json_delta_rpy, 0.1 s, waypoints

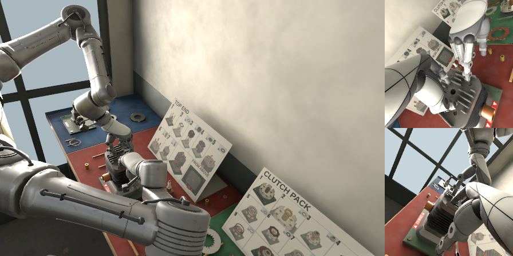R 435 -83 1020, 0 35 -94, 0 94 35, 69, tips 9 -10 133, 16 103 136, 7 47 80, -11 44 71. L 458 10 1045, 0 0 -100, -81 58 0, 25, tips 14 -22 134, 18 -79 135, 7 -48 68, -11 -47 60. Base. Camera 155 -748 1757, 53 62 -58, 80 -59 11

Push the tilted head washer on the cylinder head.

{"right": {"position": {"x": -3.7, "y": 0.6, "z": -1.9}, "rotation": {"roll": -0.4, "pitch": 0.3, "yaw": 0.7}, "grip": 0.66, "thumb": {"thumb_x": -0.2, "thumb_y": 0.7, "thumb_z": 0.1}, "index": {"index_x": 0.6, "index_y": -3.5, "index_z": 0.9}, "middle": {"middle_x": 0.0, "middle_y": 0.0, "middle_z": 0.1}, "ring": {"ring_x": 0.0, "ring_y": 0.0, "ring_z": 0.1}}, "left": {"position": {"x": -0.8, "y": 0.4, "z": 1.9}, "rotation": {"roll": 0.0, "pitch": 0.0, "yaw": -0.1}, "grip": 0.10, "thumb": {"thumb_x": 2.0, "thumb_y": -23.2, "thumb_z": -6.0}, "index": {"index_x": 2.2, "index_y": 23.9, "index_z": -6.4}, "middle": {"middle_x": 0.0, "middle_y": 0.5, "middle_z": 0.4}, "ring": {"ring_x": 0.0, "ring_y": 0.6, "ring_z": 0.1}}, "base": {"forward": -0.5, "left": -0.7, "turn_left": 0.0}}
